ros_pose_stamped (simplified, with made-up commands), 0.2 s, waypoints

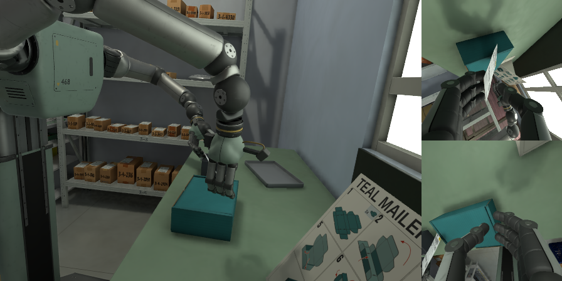R 639 -147 963, 0 21 -98, -25 -95 -20, 7, tips 0 -14 145, 23 12 146, 0 11 146, -23 12 146. L 520 193 960, 41 -78 -48, 86 14 50, 19, tips 0 19 145, 23 -18 147, 0 -18 147, -23 -18 146. Base. Camera 695 -742 1218, -16 96 -23, 98 18 7
right_pose: {position: {x: 0.6393, y: -0.1470, z: 0.9634}, orientation: {x: -0.987, y: 0.123, z: 0.012, w: 0.104}}
right_gripper: {position: 0.0072}
right_thumb: {thumb_x: 0.0000, thumb_y: -0.0137, thumb_z: 0.1453}
right_index: {index_x: 0.0230, index_y: 0.0117, index_z: 0.1465}
right_middle: {middle_x: 0.0000, middle_y: 0.0112, middle_z: 0.1462}
right_ring: {ring_x: -0.0230, ring_y: 0.0117, ring_z: 0.1464}
left_pose: {position: {x: 0.5198, y: 0.1929, z: 0.9597}, orientation: {x: 0.643, y: 0.572, z: -0.123, w: 0.495}}
left_gripper: {position: 0.0195}
left_thumb: {thumb_x: 0.0000, thumb_y: 0.0192, thumb_z: 0.1447}
left_index: {index_x: 0.0230, index_y: -0.0180, index_z: 0.1466}
left_middle: {middle_x: 0.0000, middle_y: -0.0180, middle_z: 0.1467}
left_ring: {ring_x: -0.0230, ring_y: -0.0178, ring_z: 0.1460}
base: {forward: 0.0000, left: 0.0000, turn_left: 0.000}

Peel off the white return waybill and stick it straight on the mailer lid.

right_pose: {position: {x: 0.6393, y: -0.1469, z: 0.9633}, orientation: {x: -0.987, y: 0.123, z: 0.012, w: 0.104}}
right_gripper: {position: 0.0074}
right_thumb: {thumb_x: 0.0000, thumb_y: -0.0132, thumb_z: 0.1452}
right_index: {index_x: 0.0230, index_y: 0.0114, index_z: 0.1463}
right_middle: {middle_x: 0.0000, middle_y: 0.0109, middle_z: 0.1467}
right_ring: {ring_x: -0.0230, ring_y: 0.0110, ring_z: 0.1473}
left_pose: {position: {x: 0.5203, y: 0.1929, z: 0.9595}, orientation: {x: 0.643, y: 0.572, z: -0.123, w: 0.495}}
left_gripper: {position: 0.0002}
left_thumb: {thumb_x: 0.0000, thumb_y: 0.0103, thumb_z: 0.1447}
left_index: {index_x: 0.0230, index_y: -0.0072, index_z: 0.1467}
left_middle: {middle_x: 0.0000, middle_y: -0.0066, middle_z: 0.1468}
left_ring: {ring_x: -0.0230, ring_y: -0.0067, ring_z: 0.1470}
base: {forward: -0.0001, left: -0.0003, turn_left: 0.000}
